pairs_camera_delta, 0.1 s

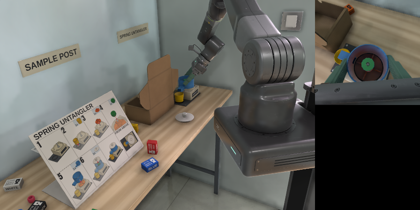R 147 -132 1339, -60 69 42, 10 -45 89, 81. Base. Camera 1321, -7 -90 -44

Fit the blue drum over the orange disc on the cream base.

position x=+1 y=+1 z=+0 grip=+15 | base forward=+0 left=+0 turn_left=+0.0
